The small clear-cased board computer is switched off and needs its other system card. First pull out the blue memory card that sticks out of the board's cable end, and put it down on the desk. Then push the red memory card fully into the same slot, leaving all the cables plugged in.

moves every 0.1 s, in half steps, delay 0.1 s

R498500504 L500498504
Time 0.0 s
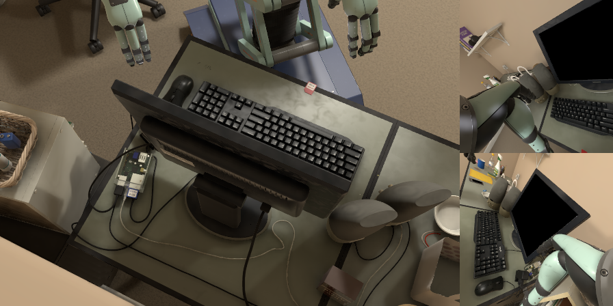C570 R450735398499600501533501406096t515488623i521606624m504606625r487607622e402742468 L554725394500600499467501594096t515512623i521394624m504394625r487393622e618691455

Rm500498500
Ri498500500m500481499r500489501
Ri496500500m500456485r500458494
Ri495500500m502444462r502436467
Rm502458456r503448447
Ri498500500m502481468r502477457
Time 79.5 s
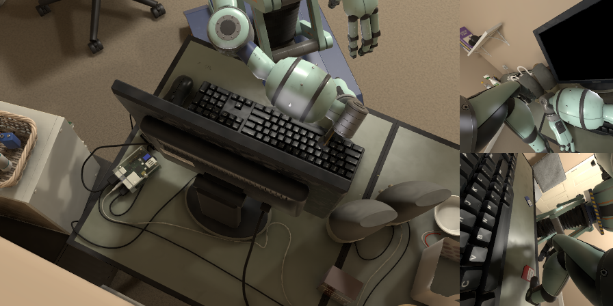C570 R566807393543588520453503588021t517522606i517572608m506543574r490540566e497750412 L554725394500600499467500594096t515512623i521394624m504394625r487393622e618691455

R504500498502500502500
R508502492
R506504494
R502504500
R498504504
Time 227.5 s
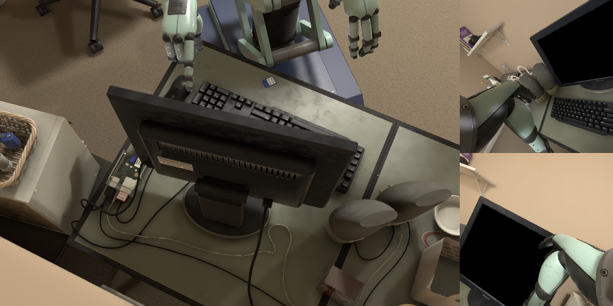C570 R482722371508584446488447416090t514473617i522617619m506541564r490538559e411730446 L554725394500600499467500594096t515512623i521394624m504394625r487393622e619692455

R512476493
hold
R498500502498500500500
hold
R498498504
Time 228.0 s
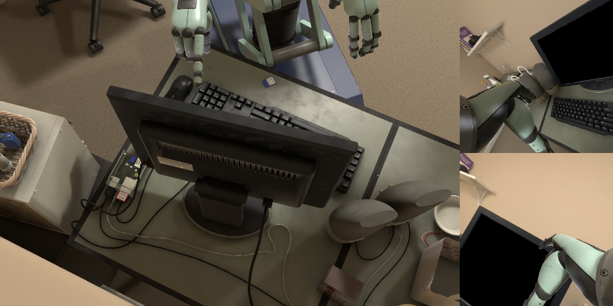C570 R485718369506581441489442419090t514473617i522617619m506541564r490538559e413731442 L554725394500600499467500594096t515512623i521394624m504394625r487393622e619691455

R496498502
R491496488
R487494475
R487496473
R489498475
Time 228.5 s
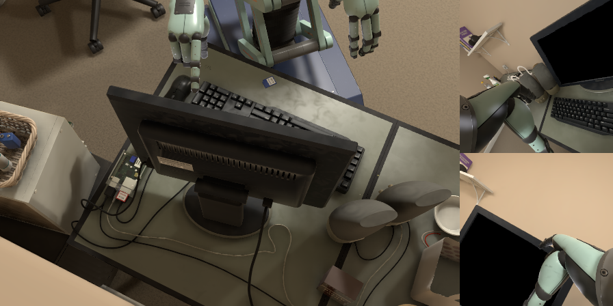C570 R483717365506581441489442419091t514473617i522617619m506541564r490538559e413731442 L554725394500600499467500594096t515512623i521394624m504394625r487393622e619691455

R491498478
R493498484
R493498486
R493496486
R491496484i500500501
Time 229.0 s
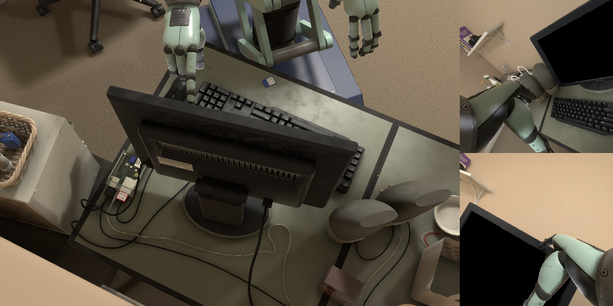C570 R482717359506581441490442419089t514473617i522614620m506541564r490538559e415732441 L554725395500600499467501594096t515512623i521394624m504394625r487393622e619691455

R491500480i500500501
R491502476i500502499
R491502478i500508496
R491502480i500510495
R491500482i499510495
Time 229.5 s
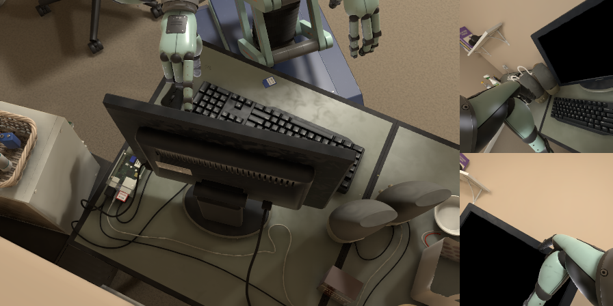C570 R481716355506580441490441420089t514473617i523614621m506541564r490538559e415733440 L554725394500600499467500594096t515512623i521394624m504394625r487393622e619691455

R493498484i499512493
R495500486i501511493
Ri503508495
R498500498i506503498
Ri502495504
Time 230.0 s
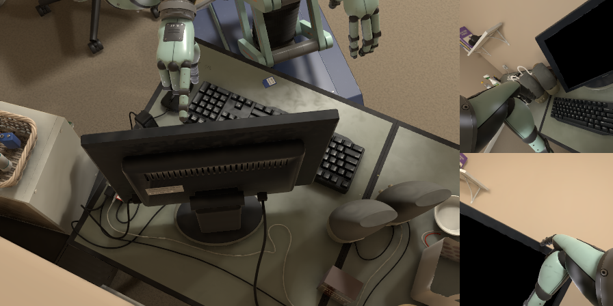C570 R480716351506581441489442419095t514473617i523626614m506541564r490538559e417734438 L554725394500600499467500594096t515512623i521394624m504394625r487393622e619691455

Ri500495504
Ri498495503
Ri498496503
R498498506
R495500522
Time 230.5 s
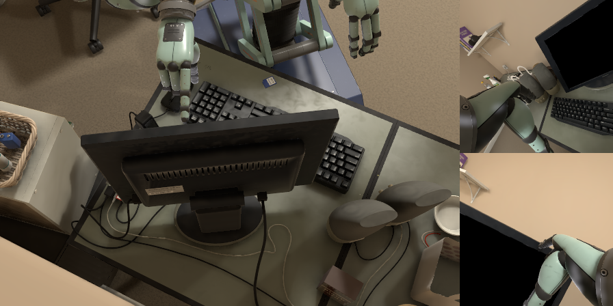C570 R480716352506581441489442419091t514473616i523617619m506541564r490538559e417734438 L554725394500600499467500594096t515512623i521394624m504394625r487393622e619691455

R494504540
R499516554500498500500
R505530558500496500500
R516552547500492500500
R530574535500488500500
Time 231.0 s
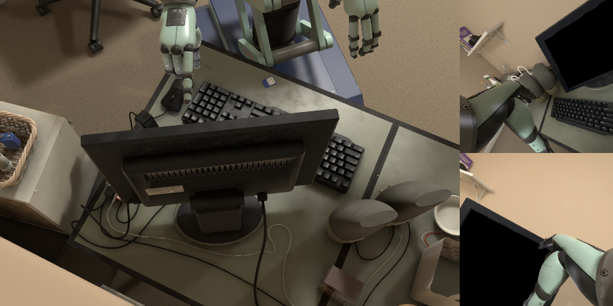C570 R482723364508581441492442419091t514473616i522617619m506541564r490538559e409729449 L554725394500600499467500594096t515512623i521394624m504394625r487393622e619691455

R537588526502484500500
R539590520502484500500
R539590518500484498500
R543590518500482500500
R551584513500484500500e527568471
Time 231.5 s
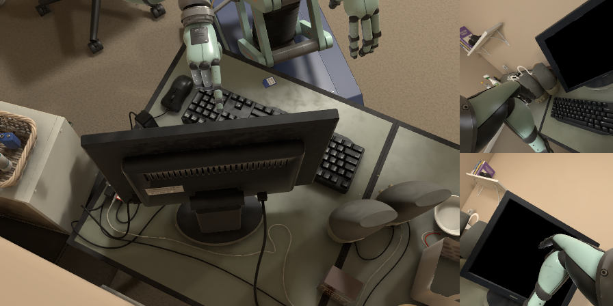C570 R494748369516581444505442418091t514473616i522617619m506541564r490538559e407732452 L554725394500600499467500594096t515512623i521394624m504394625r487393622e619691455

R563576509500486500500
R576556498500488500500
R586538490500490500500
R591524485500492500500
R589514485500494500500
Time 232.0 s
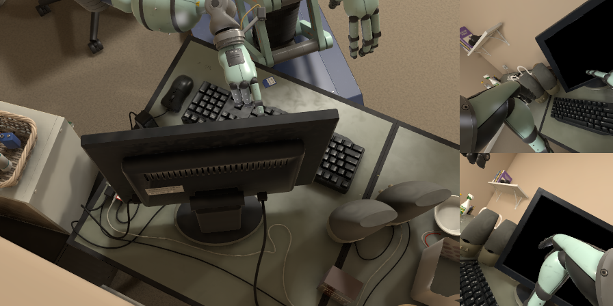C570 R515762367522581446513443419091t514473616i522617619m506541564r490538559e422755440 L554725394500600499467500594096t515512623i521394624m504394625r487393622e619692455

R579510488500496500500
R567508489498496500500e574536460
R552506491
R540502494500498498500
R522500497500498498500
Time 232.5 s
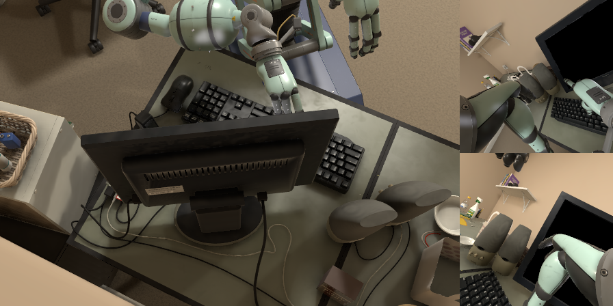C570 R532765364524581446516442420091t514473616i522617619m506541564r490538559e437763432 L554725394500600499467500594096t515512623i521394624m504394625r487393622e619691455

hold
hold
hold
hold
R501500488
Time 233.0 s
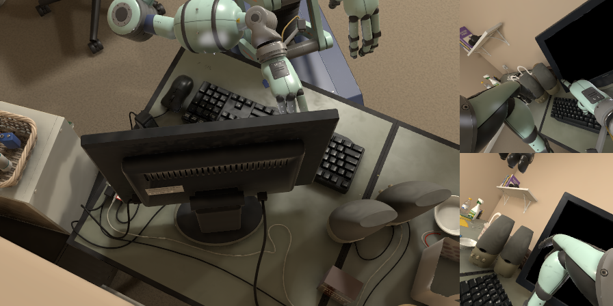C570 R534765364525581446516442420091t514473616i522617619m506541564r490538559e440764431 L554725394500600499467500594096t515512623i521394624m504394625r487393622e619691455

R505502474
R504500470
R503498472
R503496476
R507496480
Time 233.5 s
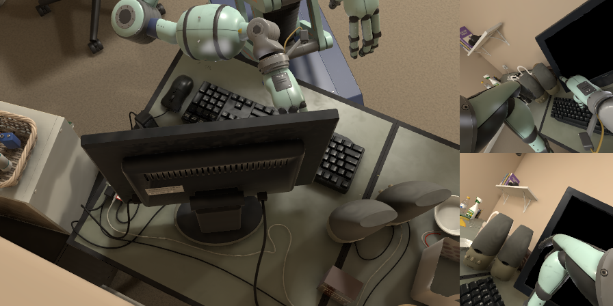C570 R535765356525581447516442420091t514473616i522617619m506541564r490538559e442764429 L554725394500600499467500594096t515512623i521394624m504394625r487393622e619691455

R509498478i500499501
R509500474i500498501
R509500474i501499501
R509500474i501502499
R507500474i500505498
